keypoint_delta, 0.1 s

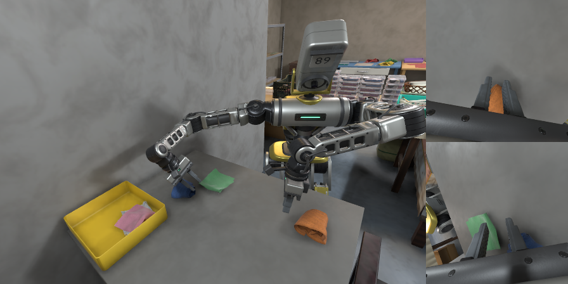R -119 531 676, 55 82 11, -65 51 -55, 32. L 202 525 518, -15 99 -4, 31 8 95, 20. Base. Camera 637, -4 45 89, 100 8 0

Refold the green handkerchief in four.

R512515501497495521504498515 B500500500
